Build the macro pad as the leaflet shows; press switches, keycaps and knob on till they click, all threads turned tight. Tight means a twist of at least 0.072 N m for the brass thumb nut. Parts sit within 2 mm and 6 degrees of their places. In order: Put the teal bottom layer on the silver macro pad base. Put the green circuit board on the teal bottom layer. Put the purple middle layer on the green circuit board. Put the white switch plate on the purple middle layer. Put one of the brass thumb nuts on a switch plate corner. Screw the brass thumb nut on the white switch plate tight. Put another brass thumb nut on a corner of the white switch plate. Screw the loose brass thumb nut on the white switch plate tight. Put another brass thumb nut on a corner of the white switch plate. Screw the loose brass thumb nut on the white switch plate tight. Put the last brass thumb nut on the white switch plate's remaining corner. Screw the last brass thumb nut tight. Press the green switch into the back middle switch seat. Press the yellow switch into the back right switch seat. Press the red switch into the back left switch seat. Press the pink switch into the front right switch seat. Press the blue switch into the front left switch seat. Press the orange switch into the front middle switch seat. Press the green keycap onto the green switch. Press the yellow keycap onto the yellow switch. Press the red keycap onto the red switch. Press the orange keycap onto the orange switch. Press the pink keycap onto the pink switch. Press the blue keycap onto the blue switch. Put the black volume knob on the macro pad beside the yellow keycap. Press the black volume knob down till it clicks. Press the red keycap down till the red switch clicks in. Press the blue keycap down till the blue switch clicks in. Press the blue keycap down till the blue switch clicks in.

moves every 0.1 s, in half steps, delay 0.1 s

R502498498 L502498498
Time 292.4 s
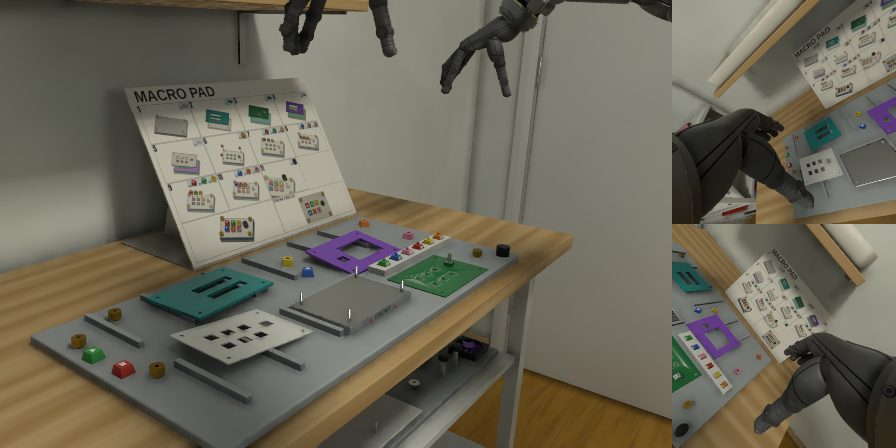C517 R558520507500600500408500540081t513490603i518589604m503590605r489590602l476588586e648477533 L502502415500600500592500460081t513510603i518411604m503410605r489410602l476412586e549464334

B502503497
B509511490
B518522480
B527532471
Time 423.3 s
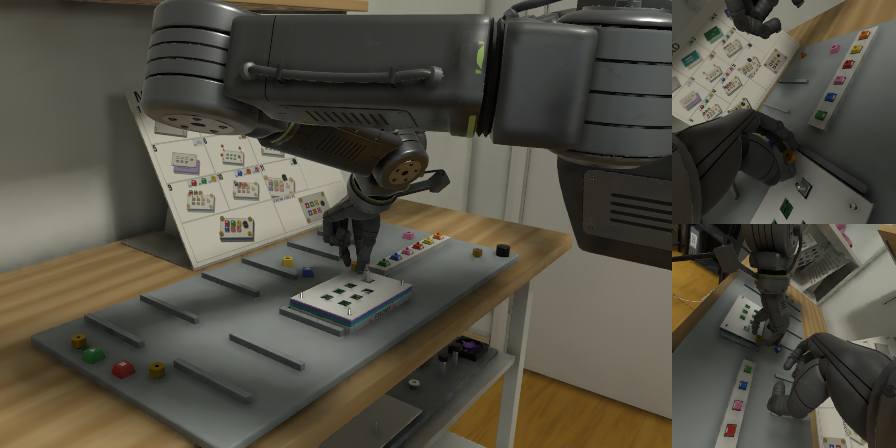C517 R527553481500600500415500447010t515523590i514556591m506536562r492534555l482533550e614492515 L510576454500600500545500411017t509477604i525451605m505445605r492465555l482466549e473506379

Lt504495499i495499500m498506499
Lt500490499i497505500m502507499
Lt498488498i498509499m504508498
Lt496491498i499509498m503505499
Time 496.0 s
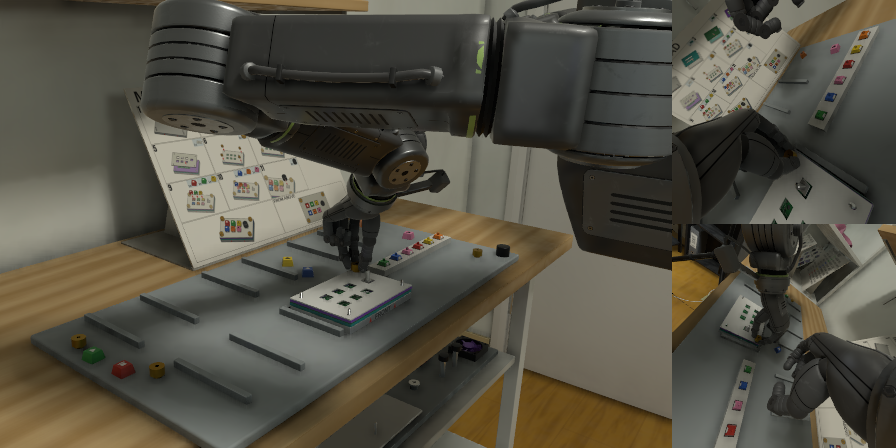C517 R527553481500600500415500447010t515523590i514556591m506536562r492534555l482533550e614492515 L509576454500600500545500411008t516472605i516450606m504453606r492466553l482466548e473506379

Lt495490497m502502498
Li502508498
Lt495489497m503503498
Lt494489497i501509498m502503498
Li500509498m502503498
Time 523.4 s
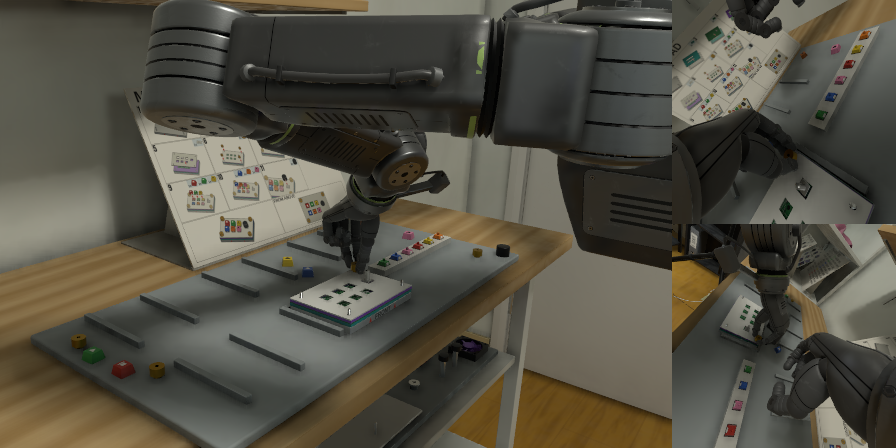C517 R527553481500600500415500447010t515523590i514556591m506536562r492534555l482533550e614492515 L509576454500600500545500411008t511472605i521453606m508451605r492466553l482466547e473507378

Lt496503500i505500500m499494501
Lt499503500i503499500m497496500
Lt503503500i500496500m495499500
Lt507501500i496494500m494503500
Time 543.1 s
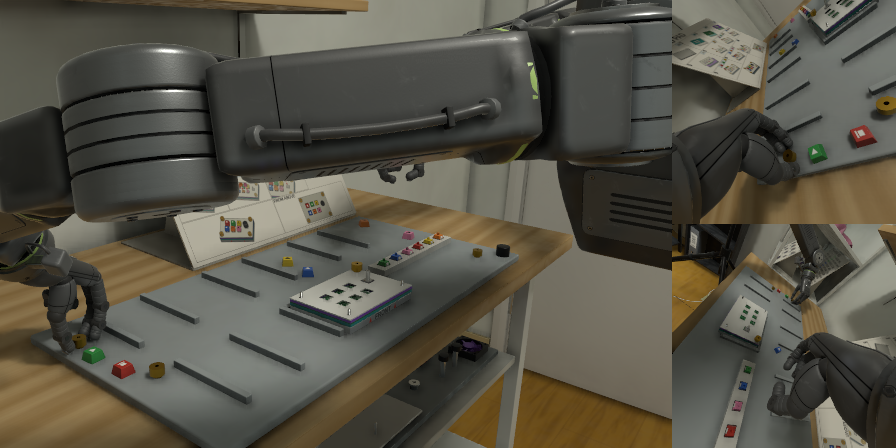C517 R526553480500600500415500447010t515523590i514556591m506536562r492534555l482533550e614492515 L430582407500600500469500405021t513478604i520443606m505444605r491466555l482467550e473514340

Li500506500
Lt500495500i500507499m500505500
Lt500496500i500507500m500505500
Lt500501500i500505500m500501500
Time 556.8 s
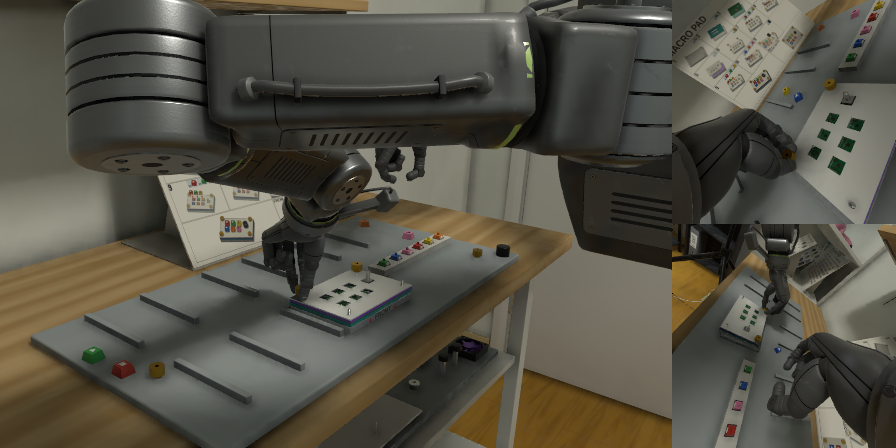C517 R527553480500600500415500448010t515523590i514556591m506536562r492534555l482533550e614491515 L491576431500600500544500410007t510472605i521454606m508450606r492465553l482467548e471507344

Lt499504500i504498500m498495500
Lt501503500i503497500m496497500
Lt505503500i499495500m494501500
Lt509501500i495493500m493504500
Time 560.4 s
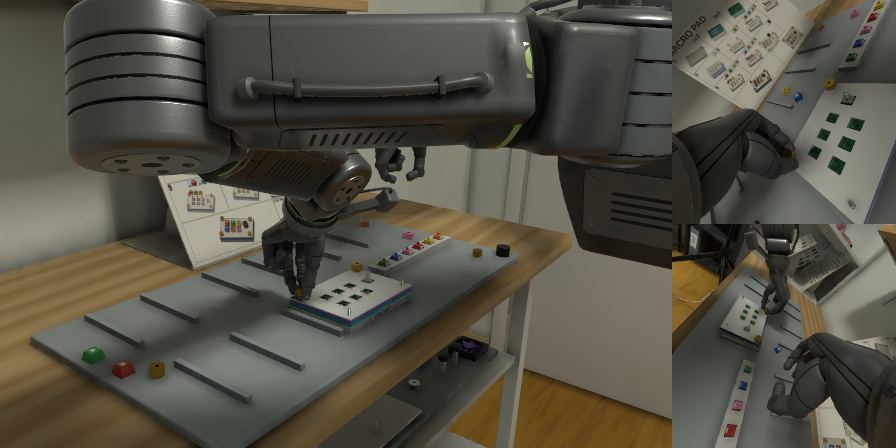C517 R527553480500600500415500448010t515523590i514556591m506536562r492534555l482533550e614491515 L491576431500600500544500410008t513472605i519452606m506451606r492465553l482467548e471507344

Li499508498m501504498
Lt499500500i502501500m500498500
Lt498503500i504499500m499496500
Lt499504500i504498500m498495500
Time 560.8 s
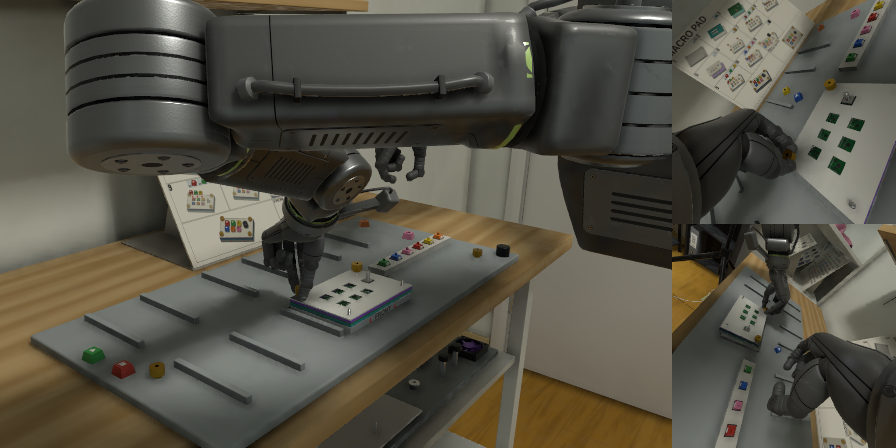C517 R527553480500600500415500447010t515523590i514556591m506536562r492534555l482533550e614491515 L491576431500600500544500410008t509472605i522455606m509449606r492465553l482467548e471507344

Lt501503499i502496499m497498499
Lt506502500i498494500m494501500
Lt509500500i495493500m493505500
Lt509499500i494494500m495505500
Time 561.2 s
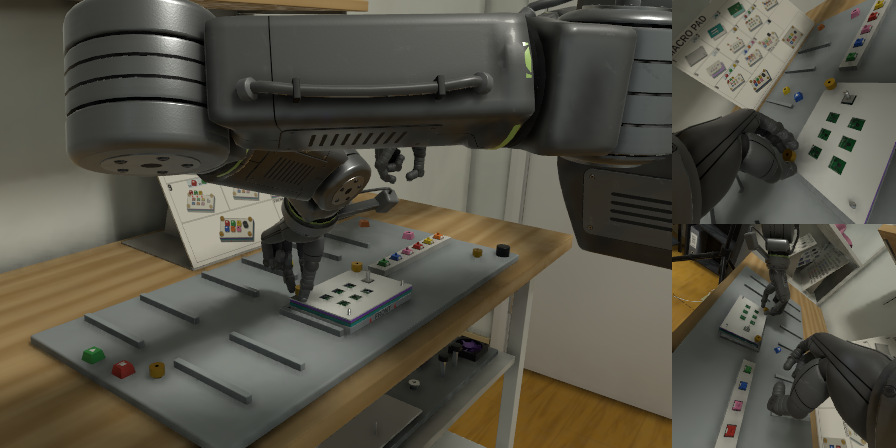C517 R526553480500600500415500447010t515523590i514556591m506536562r492534555l482533550e614491515 L491576431500600500544500410015t510476605i525451606m505446605r492465553l482467548e471507344

Lt505496499i495499499m498506499
Lt500492499i496505499m501506499
Lt497488497i497509498m503507498
Lt495490498i498509498m503504499
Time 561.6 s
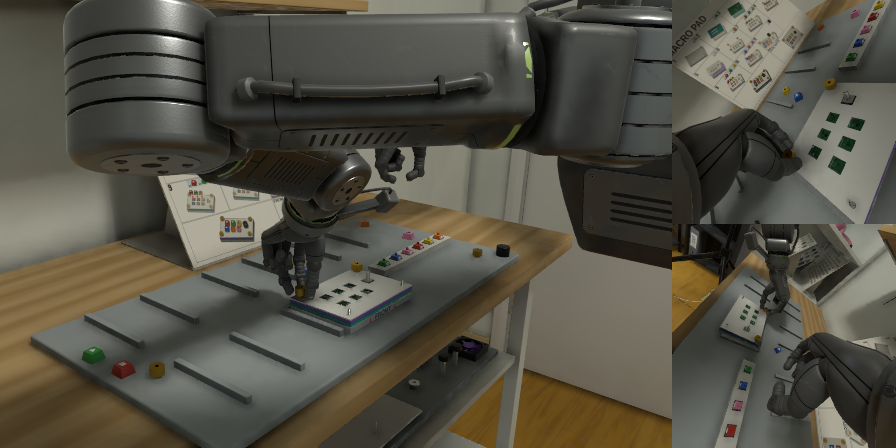C517 R526553480500600500415500447010t515523590i514556591m506536562r492534555l482533550e614491515 L491576431500600500544500410010t518473604i518448605m500453605r492465553l482467548e471507344

Li500508498
Lt496492498m502502499
Lt496491497i501508498m502502499
Lt496490497i501508498m502502499
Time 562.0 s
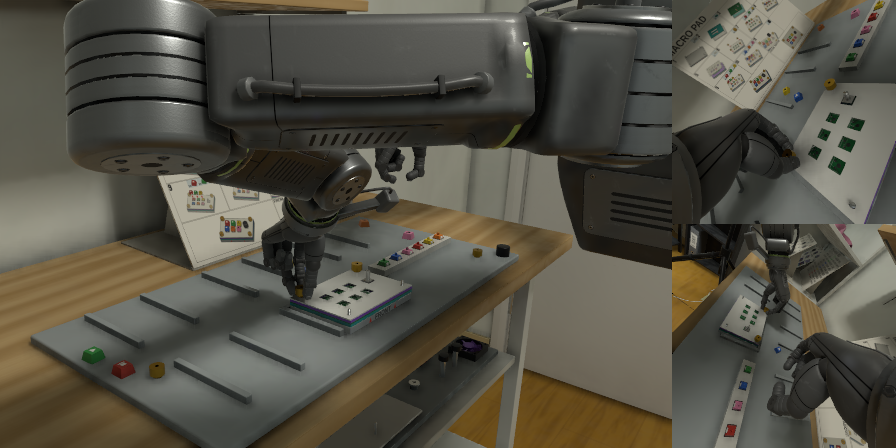C517 R526553480500600500415500448010t515523590i514556591m506536562r492534555l482533550e614491515 L491576431500600500544500410007t516472605i518451605m503454605r492465553l482467548e471507344

Lt496490497i501509498m502502498
Lt496489497m503502498
Li500509498
Lt498488497
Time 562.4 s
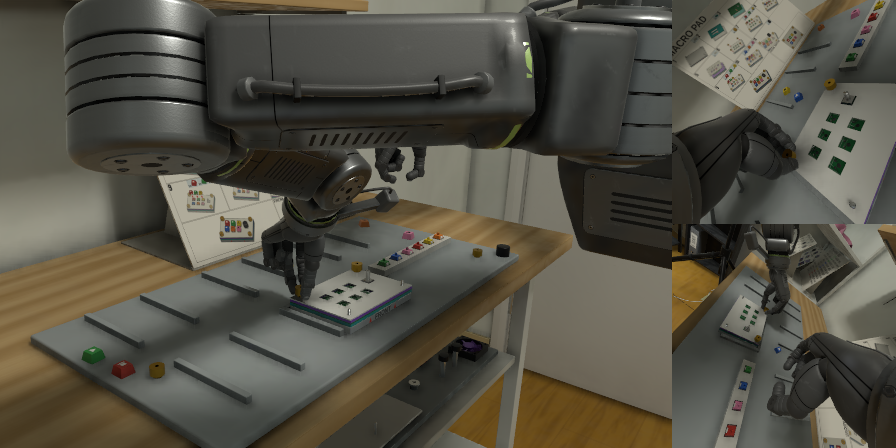C517 R526553480500600500415500447010t515523590i514556591m506536562r492534555l482533550e614491515 L491576431500600500544500410008t513472605i520452606m506451606r492465553l482467548e471507344

Lt498499500i501502500m501499500
Lt499502500i503499500m500497500
Lt499504500i504498500m499495500
Lt500503500i503498500m497497500
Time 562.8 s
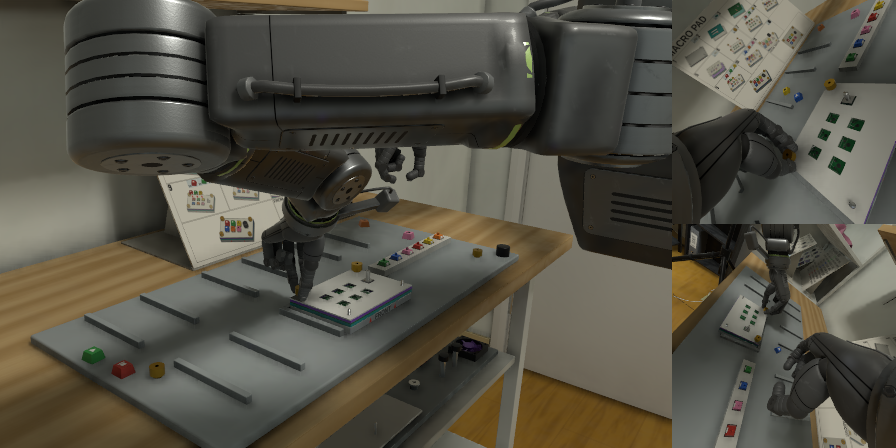C517 R527553480500600500415500447010t515523590i514556591m506536562r492534555l482533550e614491515 L491576431500600500544500410009t509473605i523454606m509448606r492465553l482467548e471507344

Lt504503500i500495500m495499500
Lt508501500i496493500m493504500
Lt510499500i494493500m494506500
Lt507497499i494497499
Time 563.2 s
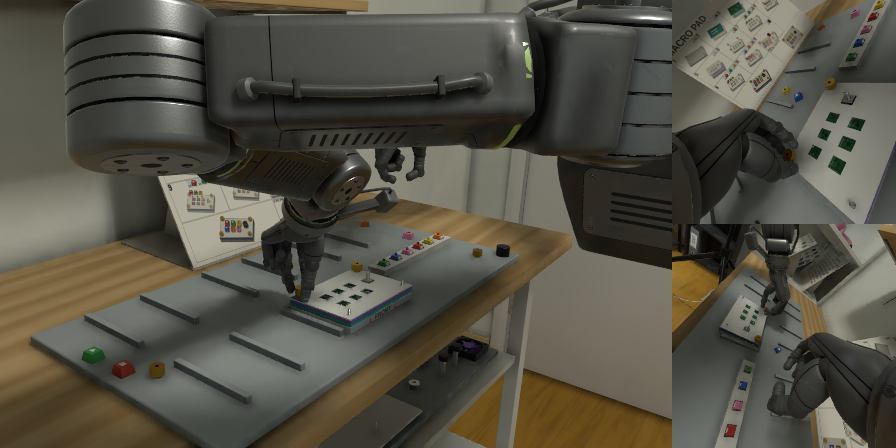C517 R526553480500600500415500447010t515523590i514556591m506536562r492534555l482533550e614491515 L491576431500600500544500410016t512476605i524450606m503446606r492465553l482467548e471507344

Lt502493499i496503499m500506499
Lt498489498i497508499m503507498
Lt497488498i498509499m504507498
Lt495492498i499508498m503503499
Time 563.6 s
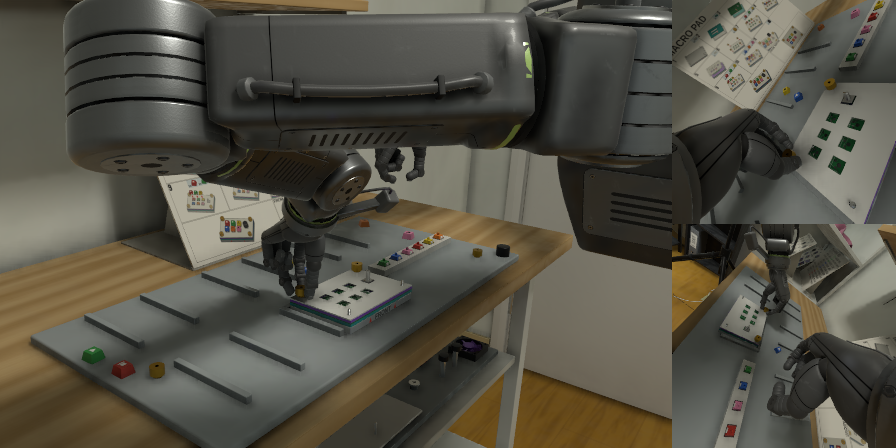C517 R526553480500600500415500447010t515523590i514556591m506536562r492534555l482533550e614491515 L491576431500600500544500410008t518471605i518449605m501454605r492465553l482467548e471507344

Lt495492497m502502499
Li500508498m501501499
Lt495491497i500508498m502501499
Lt495490497i501508498m502502498
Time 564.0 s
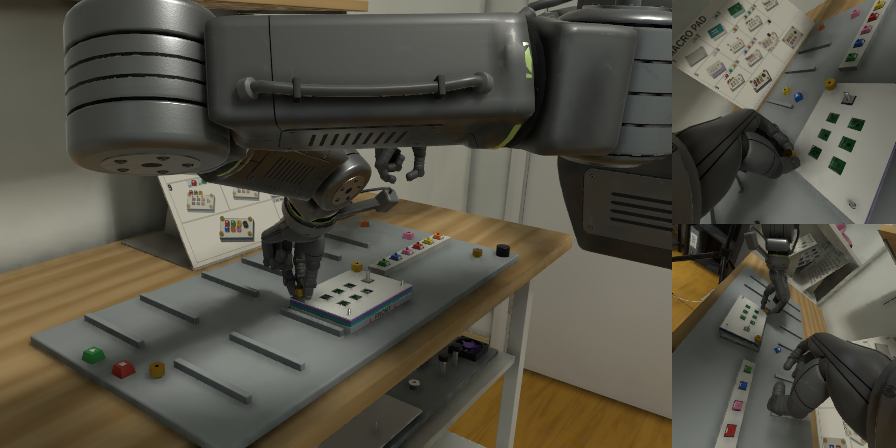C517 R526553480500600500415500448010t515523590i514556591m506536562r492534555l482533550e614491515 L491576431500600500544500410007t516472605i518451606m504453606r492465553l482467548e471507344

Lt496489497i501509498m503502498
Lt497489497
Lt498488497i499508498m502503498
Li499508497
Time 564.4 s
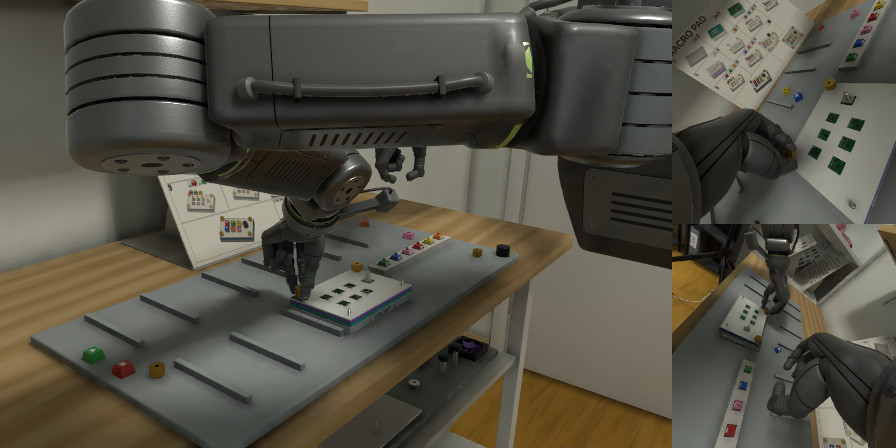C517 R527553480500600500415500448010t515523590i514556591m506536562r492534555l482533550e614491515 L491576431500600500544500410008t511472605i521453606m507450606r492465553l482467548e471507344

Lt498501500i503501500m501498500
Lt498504500i504499500m499495500
Li504497500m498496500
Lt502503500i501496500m496498500
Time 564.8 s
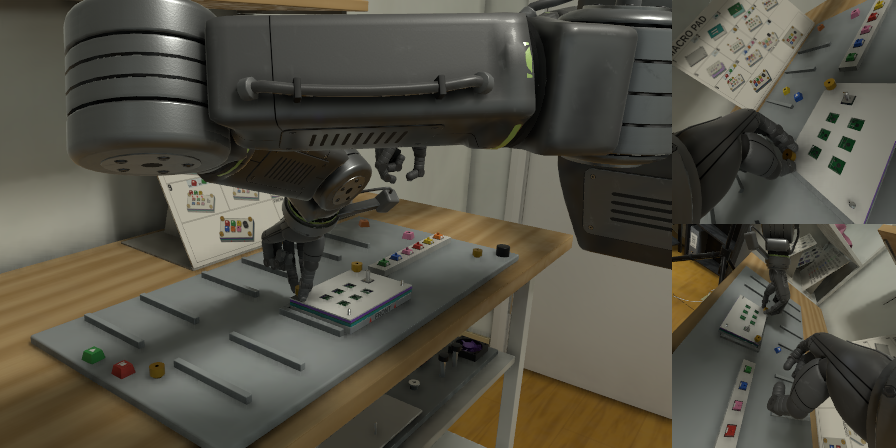C517 R526553480500600500415500447010t515523590i514556591m506536562r492534555l482533550e614491515 L491576431500600500544500410010t509473605i524455606m509448606r492465553l482467548e471507344

Lt507502500i498494500m493502500
Lt510500500i494493500m493505500
Lt509498500i494495500m495506500
Lt504495499i495500499m499506499
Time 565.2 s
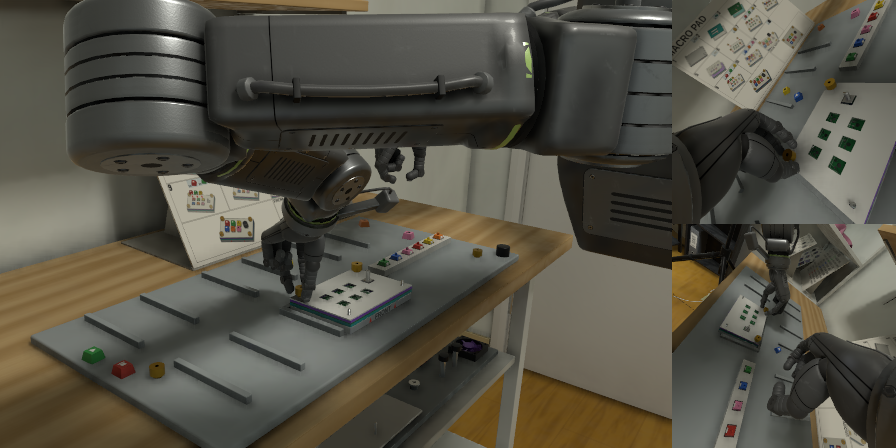C517 R526553480500600500415500447010t515523590i514556591m506536562r492534555l482533550e614491515 L491576431500600500544500410016t514476605i523449606m502447606r492465553l482467548e471507344

Lt499490498i497506499m502507499
Lt497488497i497509498m504507498
Lt495491498i498509498m503504499
Lt495492498i499508498m502502499
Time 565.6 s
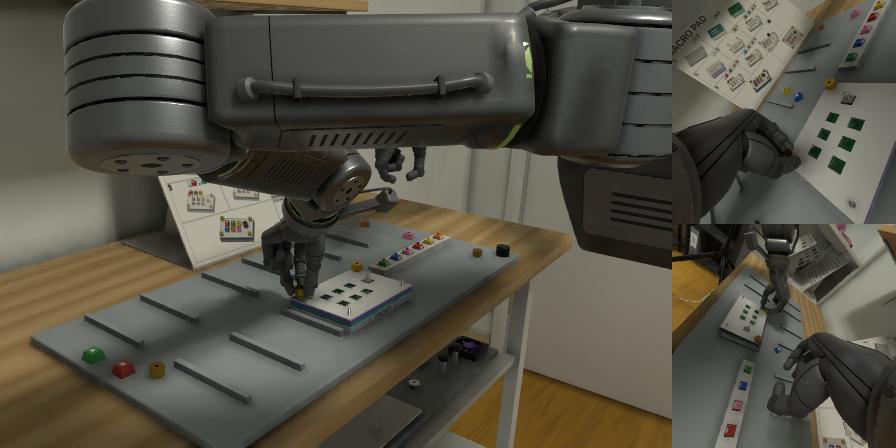C517 R526553480500600500415500447010t515523590i514556591m506536562r492534555l482533550e614491515 L491576431500600500544500410007t517471604i518450605m502455605r492465553l482467548e471507344

Li501508498m501502499
Lt495491497m502501499
Lt495490497i501508498
Li501508498m503502498
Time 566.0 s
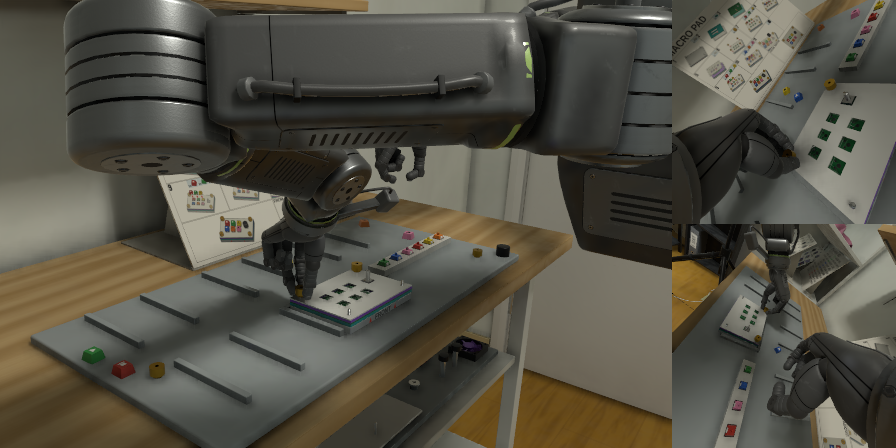C517 R527553480500600500415500448010t515523590i514556591m506536562r492534555l482533550e614491515 L491576431500600500544500410007t515472605i518451606m504453606r492465553l482467548e471507344

Lt496489497i500509498
Li500509498m502503498
Lt498488497
Lt498500500i502501500m501499500
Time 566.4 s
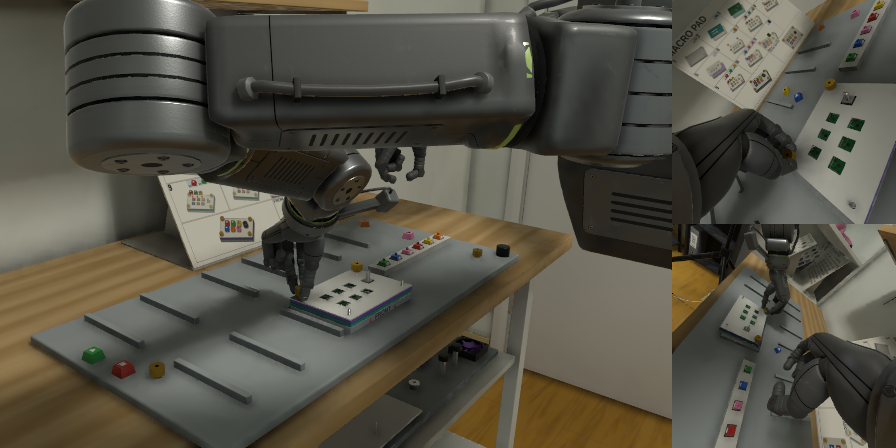C517 R527553480500600500415500448010t515523590i514556591m506536562r492534555l482533550e614491515 L491576431500600500544500410008t510472605i521454606m507450606r492465553l482467548e471507344

Lt499503500i504499500m500496500
Lt499504500i504498500m499495500
Lt501503500i502497500m497497500
Lt505502500i499495500m494500500
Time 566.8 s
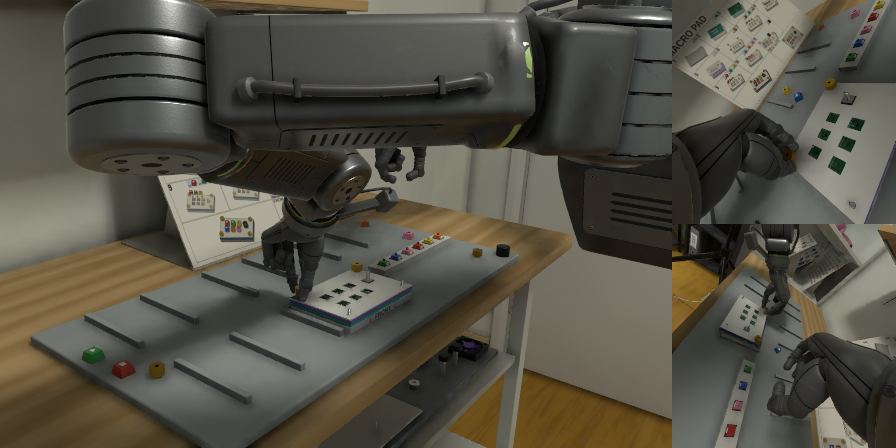C517 R526553480500600500415500447010t515523590i514556591m506536562r492534555l482533550e614491515 L491576431500600500544500410012t508474605i525454606m508447606r492465553l482467548e471507344

Lt509501500i495493500m493504500
Lt510499500i494493500m494506500
Lt506497499i495497499m497506499
Lt501492498i496503499m501506498
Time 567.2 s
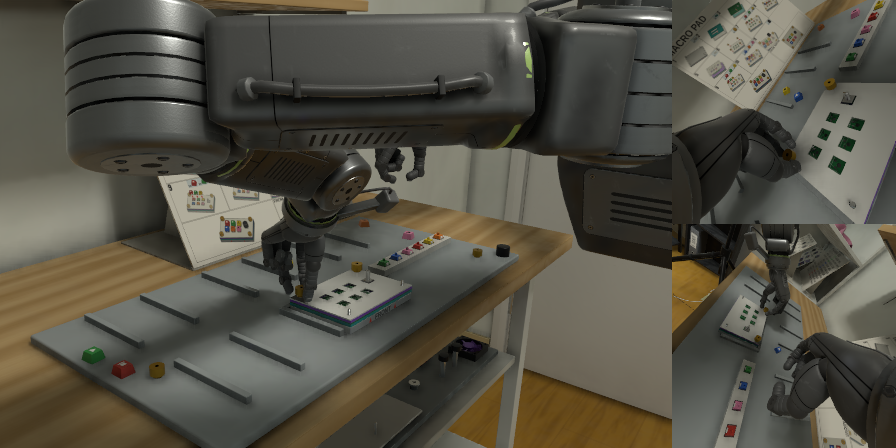C517 R526553480500600500415500447010t515523590i514556591m506536562r492534555l482533550e614491515 L491576431500600500544500410016t516476605i521447606m501448606r492465553l482467548e471507344

Lt497488498i497509499m504507498
Lt497488497i498509498m504507498
Lt495492498i499508498m502503499
Li500508498m501502499
